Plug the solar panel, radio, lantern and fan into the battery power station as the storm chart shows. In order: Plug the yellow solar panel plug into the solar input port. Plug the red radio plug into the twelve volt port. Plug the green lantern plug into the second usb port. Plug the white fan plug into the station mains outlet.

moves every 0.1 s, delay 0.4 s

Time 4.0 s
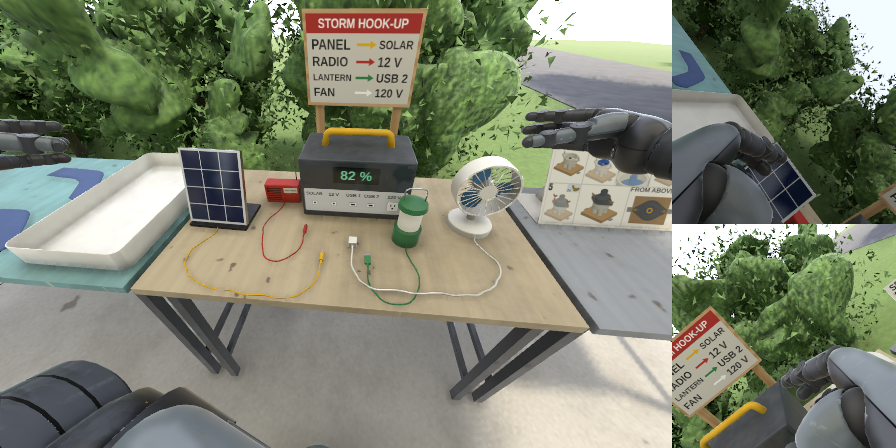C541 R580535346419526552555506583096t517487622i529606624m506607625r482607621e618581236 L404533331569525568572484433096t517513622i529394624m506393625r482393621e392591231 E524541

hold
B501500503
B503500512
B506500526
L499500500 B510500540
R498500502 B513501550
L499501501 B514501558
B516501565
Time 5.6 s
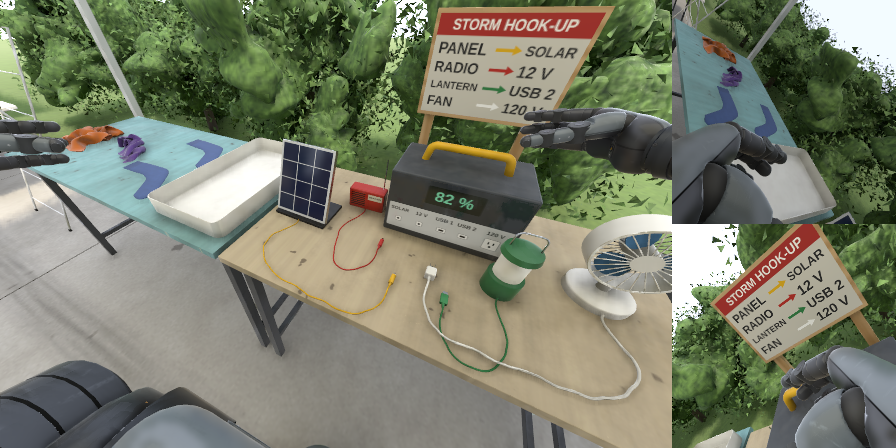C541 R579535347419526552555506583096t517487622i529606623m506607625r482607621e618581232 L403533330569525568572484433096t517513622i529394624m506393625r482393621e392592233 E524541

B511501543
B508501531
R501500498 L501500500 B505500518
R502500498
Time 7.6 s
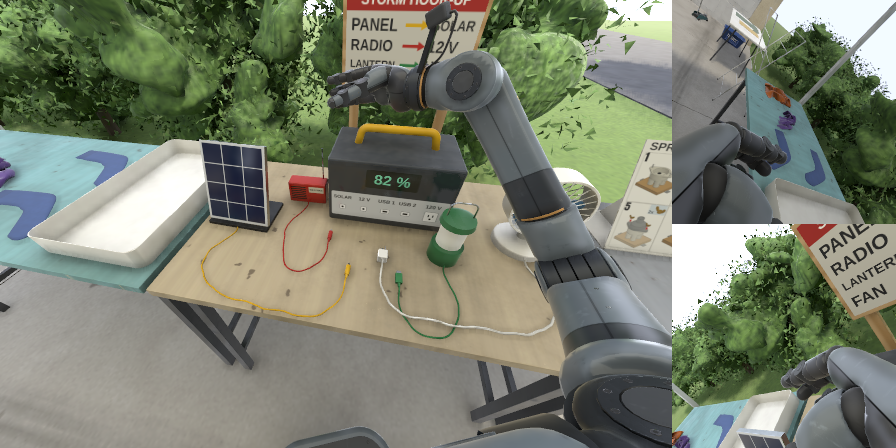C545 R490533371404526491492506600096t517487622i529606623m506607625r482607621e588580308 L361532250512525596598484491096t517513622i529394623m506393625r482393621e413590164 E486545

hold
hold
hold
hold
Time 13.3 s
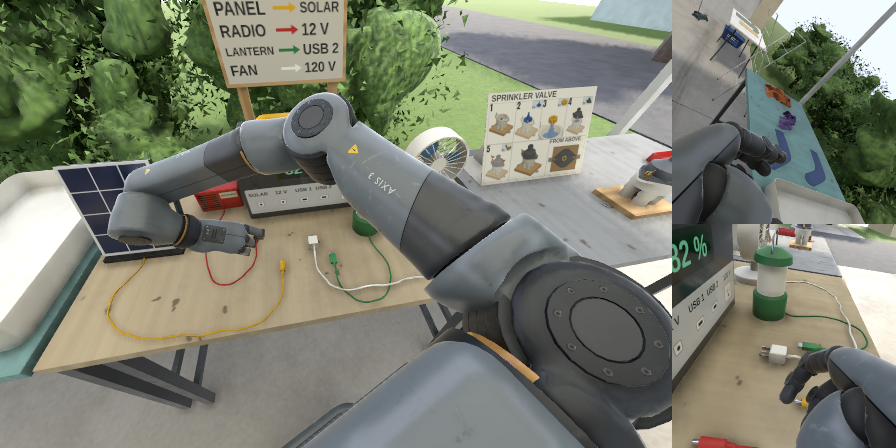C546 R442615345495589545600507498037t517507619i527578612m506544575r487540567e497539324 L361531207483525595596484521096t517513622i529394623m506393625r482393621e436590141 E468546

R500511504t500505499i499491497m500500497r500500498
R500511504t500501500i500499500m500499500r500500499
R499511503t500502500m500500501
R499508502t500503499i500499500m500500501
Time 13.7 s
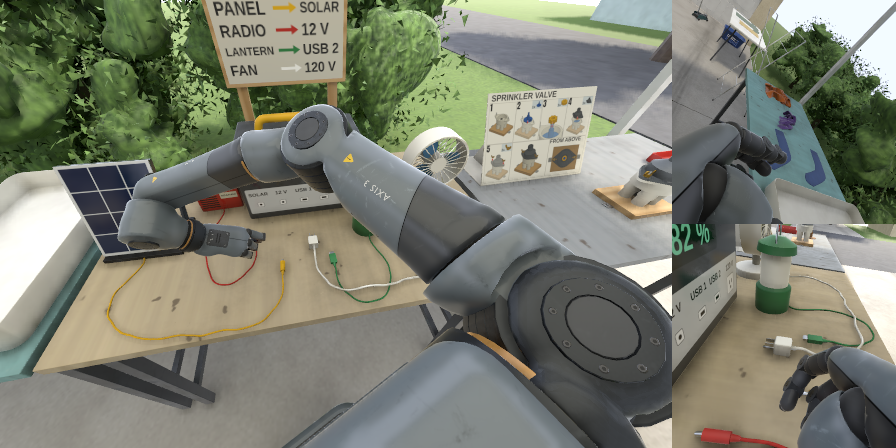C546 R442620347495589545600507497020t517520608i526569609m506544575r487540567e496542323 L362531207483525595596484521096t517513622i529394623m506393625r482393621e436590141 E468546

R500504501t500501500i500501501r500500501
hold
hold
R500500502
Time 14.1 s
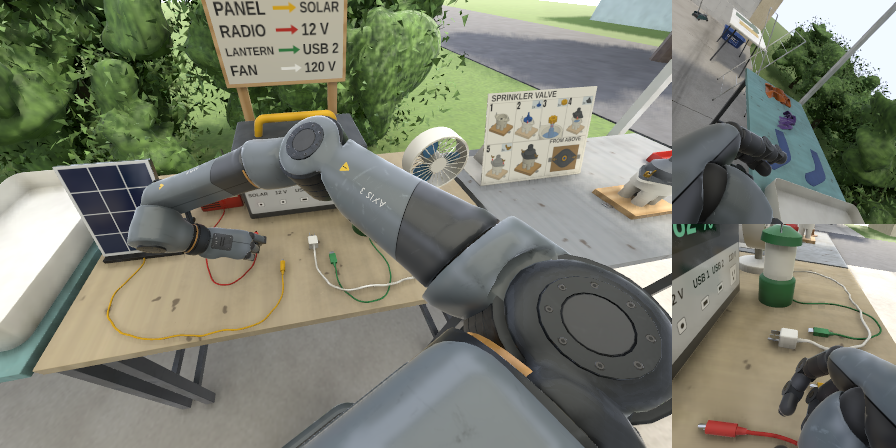C546 R442625348495589545600507497014t517524607i526566608m506544575r487540566e495545323 L361531207483525595596484521096t517513622i529394623m506393625r482393621e436590141 E468546

R502505511500499501500
R503510520
R504513524
R503514521500499500500
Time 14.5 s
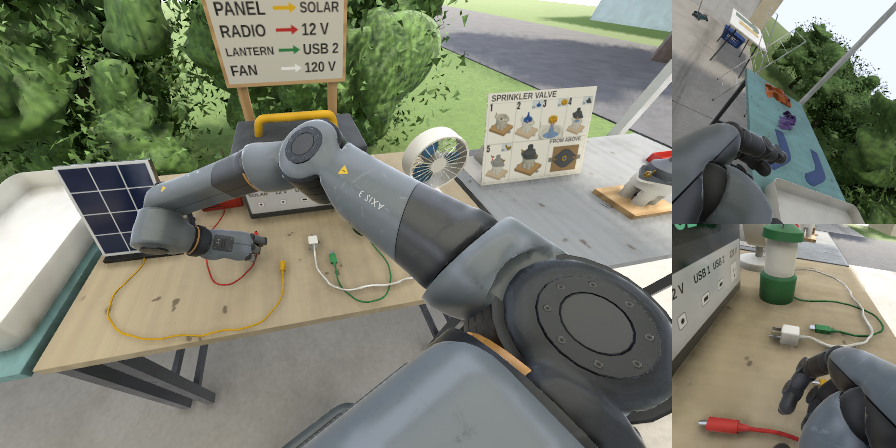C546 R442626348495589545600507498013t517525607i526566609m506544575r487540567e495546323 L361531207483525595596484521096t517513622i529394623m506393625r482393621e436590141 E468546

R502513515
R501511508
R500511503500500500500
R500511502
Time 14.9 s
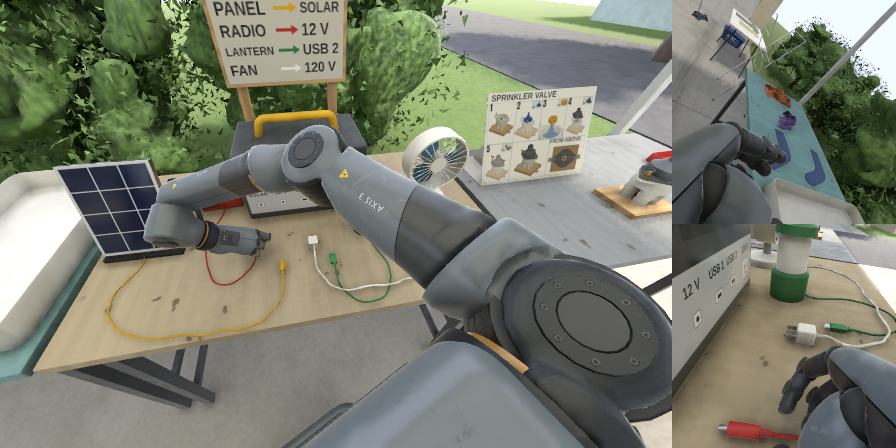C546 R443630356494589545600508498013t517525607i526567609m506544575r487540567e495549323 L361531207483525595596484521096t517513622i529394623m506393625r482393621e436590141 E468546

R500508501
hold
Ri500501501
Rt499500502
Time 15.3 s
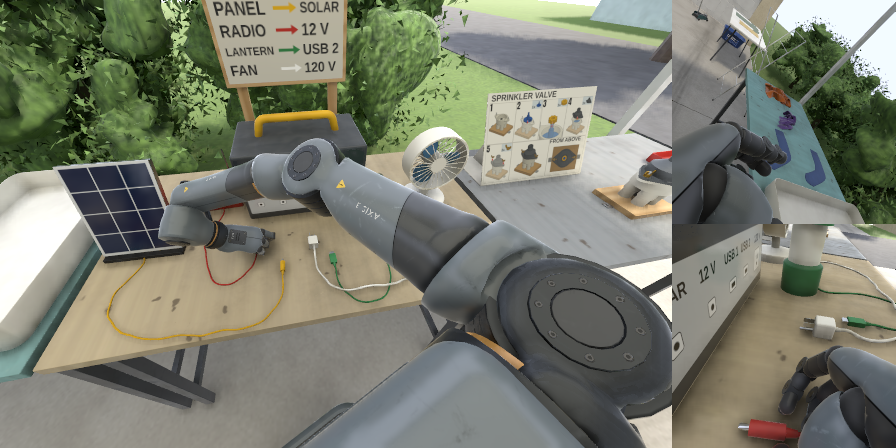C546 R443635360494589545600507499013t517525607i526567609m506544575r487540567e495553322 L361531207483525595596484521096t517513622i529394623m506393625r482393621e436590141 E468546

hold
R501505501
R501504501t499502502i500498501
Rt500504501i500495500
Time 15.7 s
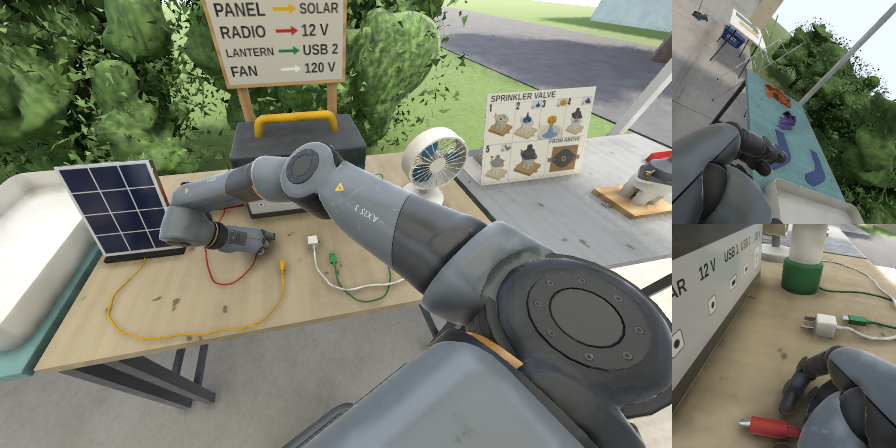C546 R443635361494589546600508499013t518526606i526567608m506544575r487540567e494553323 L361531207483525595596484521096t517513622i529394623m506393625r482393621e436590142 E468546

hold
Ri500495500
Ri499495500
Ri500495500
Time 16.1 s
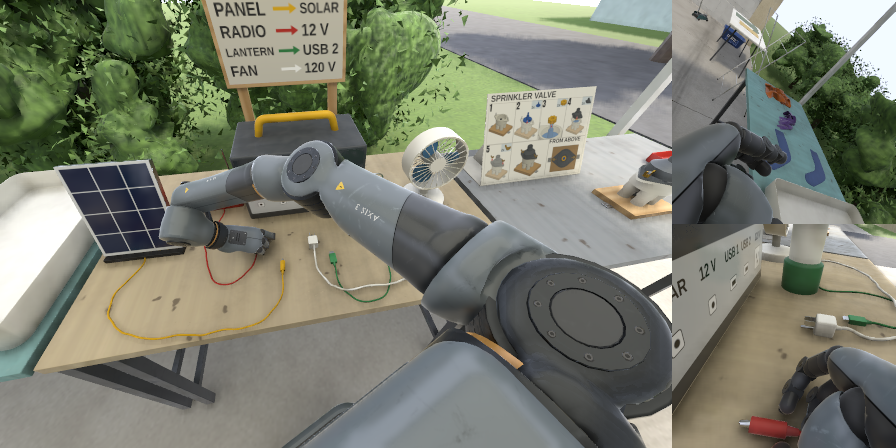C546 R443635361493589545600508499012t518526607i526567609m506544575r487540567e495553323 L361531207483525595596484521096t517513622i529394623m506393625r482393621e436590142 E468546

Rt499502501i500495500
Rt499503501i500495500
Rt499503501i500495500
Rt499500500i500499499
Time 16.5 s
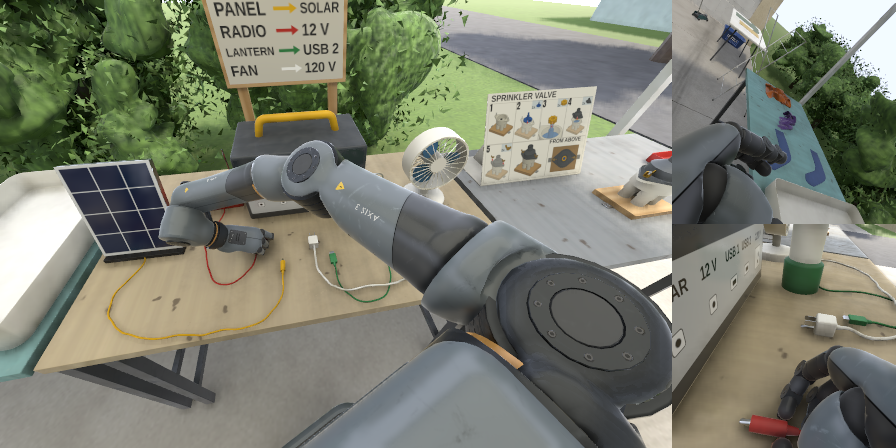C546 R443635361493589545600508499006t518529607i525560609m506544575r487540567e495553323 L361531207483525595596484521096t517513622i529394623m506393625r482393621e436590142 E468546

Rt499505499i499495497m500500498r500500498
Rt500509497i500492495m500500497r500500497
R500503500t500510497i499491495m500500497
R495496499m500500497r500500497
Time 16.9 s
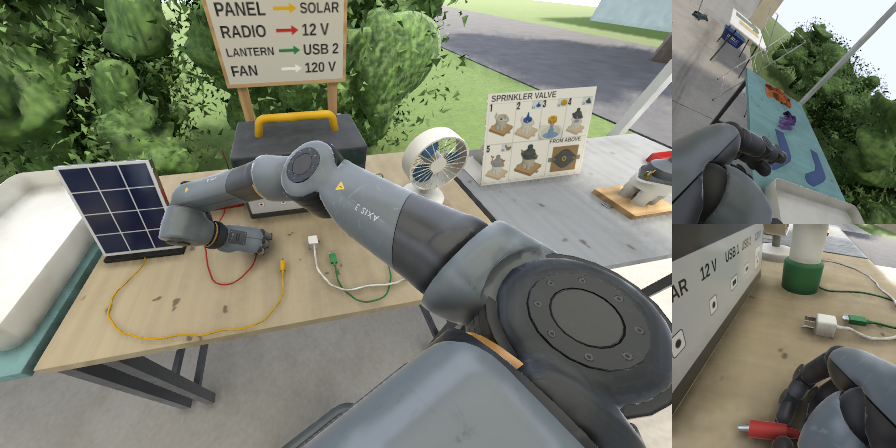C546 R443635361493589545600508499003t518530607i525555609m506544575r487540567e495553323 L361531207483525595596484521096t517513622i529394623m506393625r482393621e436590142 E468546

R489491497m500500497r500500497
R480491496t501508498i499493497m500500497r500500497
R474497495t501505499i499495498m500500497r500500497
R480504496m500500497r500500497
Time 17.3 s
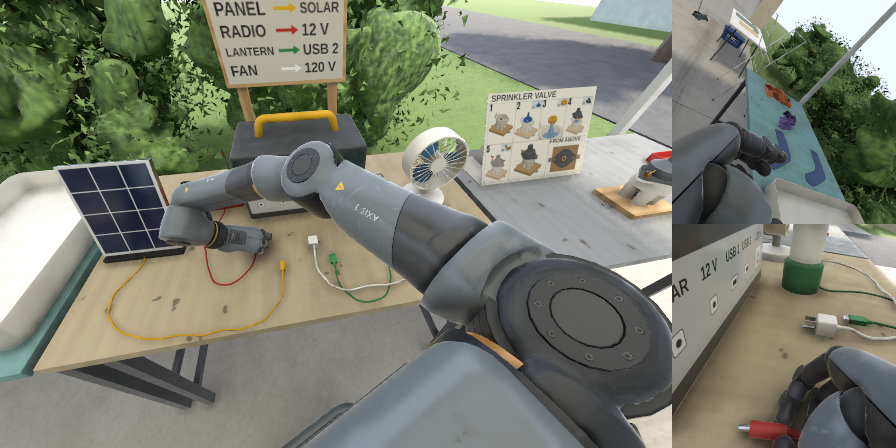C546 R443635361494589545600508499001t518531606i525554608m506544572r487540564e494553322 L361531207483525595596484521096t517513622i529394623m506393625r482393621e436590142 E468546

R489508497t502507498i500494497m500500497
R496506499t502506498i500495498m500500497r500501498
hold
Rm500501498r500501499
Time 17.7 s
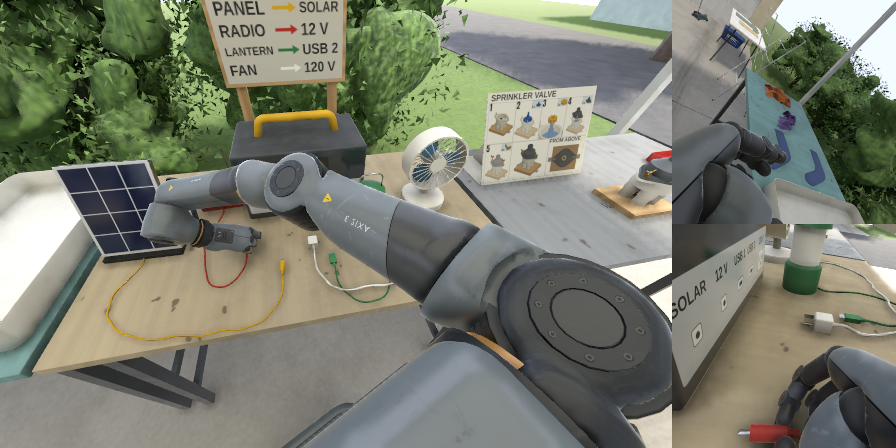C546 R435632359494589545600507499001t516532607i525554609m506544568r487540561e488556315 L361531207483525595596484521096t517513622i529394624m506393625r482393621e436590141 E468546

Rr500501499
R500501501t501505498m500501500
Rt501503499i500499498m500499503r500500502
R500501500t501499500i501506499m500498507r500499505
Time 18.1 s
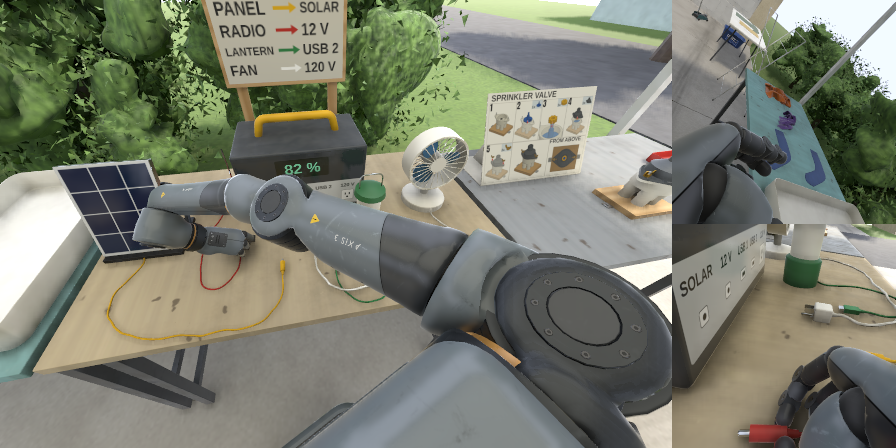C546 R432635358494589545600507499001t517532608i525554609m506544565r487541558e485560311 L361531207483525595596484521096t517513622i529394623m506393625r482393621e436590141 E468546

Rt501496500i501510500m500500507r500498508
Ri501510500m500500506r500498507
Rt500495501m500500505r500500505
Rt500497500i500502500
hold
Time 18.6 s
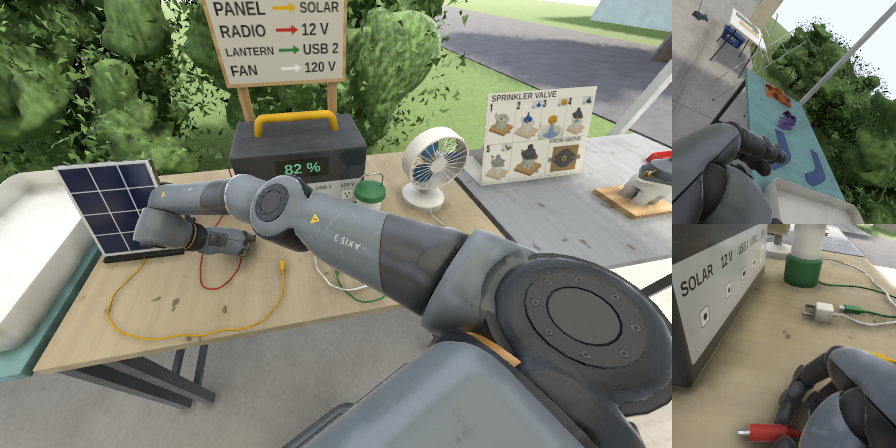C546 R432635358494589545600507499002t517532607i525556609m506544567r487541559e485560311 L361531207483525595596484521096t517513622i529394623m506393625r482393621e436590141 E468546

Rr500500501
Rt500501500
hold
hold
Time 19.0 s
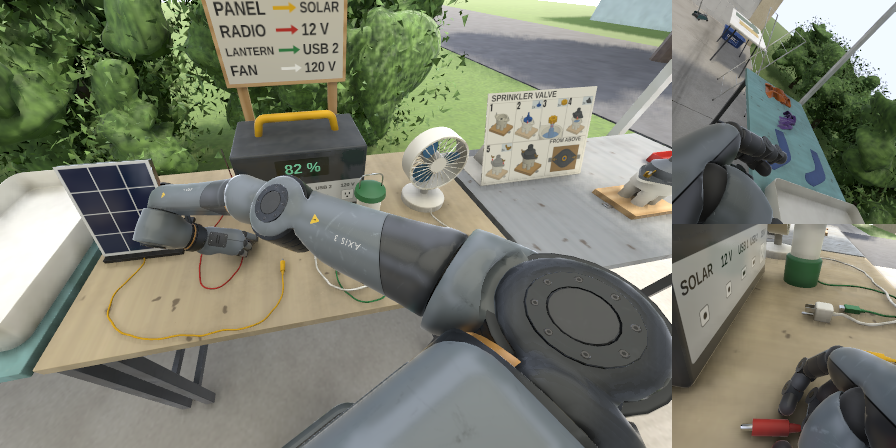C546 R432635358494589545600507499011t517527608i526566609m506544574r487540567e485560311 L361531207483525595596484521096t517513622i529394623m506393625r482393621e436590141 E468546

R501488497t500498500i500502500
R503477493t500498500
R509472488500501500500
R517474481500502500500r500500499
R525479474500502500500
R531484470500503500500
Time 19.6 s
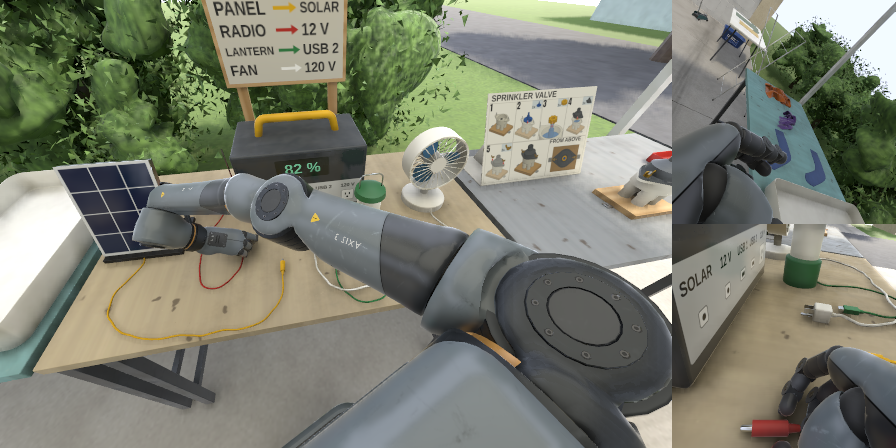C546 R432633358494589545600507499011t517527607i526565609m506544575r487540567e486558312 L362531207483525595596484521096t517513622i529394623m506393625r482393621e437590141 E468546

R535490467
R536495465499503499500
R536503466499503499500
R533510468499503499500
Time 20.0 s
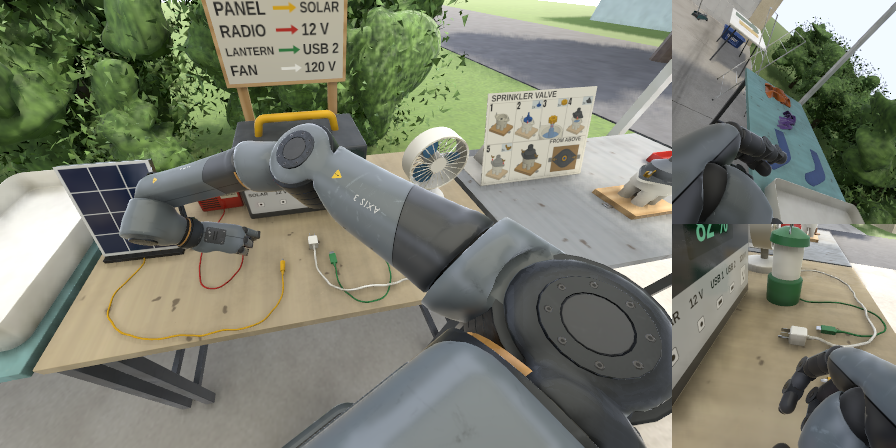C546 R439622350494589546600508497013t517525607i526567609m506544575r487540567e494545322 L361531207483525595596484521096t517513622i529394623m506393625r482393621e436590141 E468546

R528513473499503499500
R521512480
R511507490500502499500
R503503497
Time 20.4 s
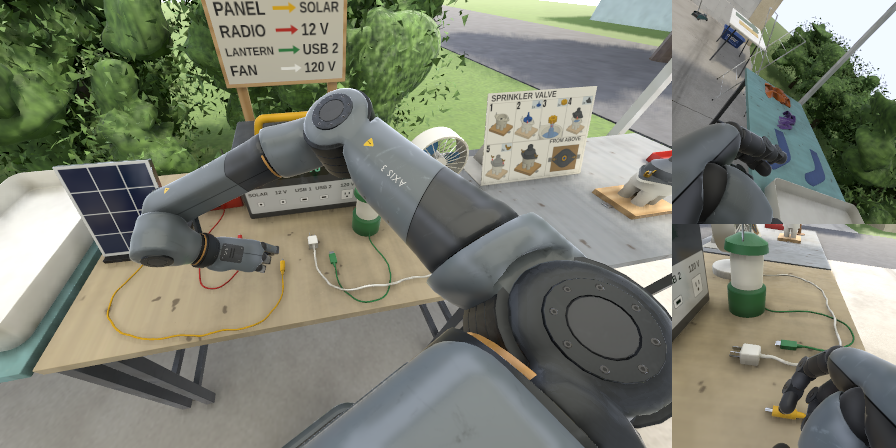C546 R454620335495589546599508494013t517525607i526567609m506544575r487540566e504538328 L361531207483525595596484521096t517513622i529394623m506393625r482393621e436590141 E468546

hold
hold
R503507509
R505513517500499500500
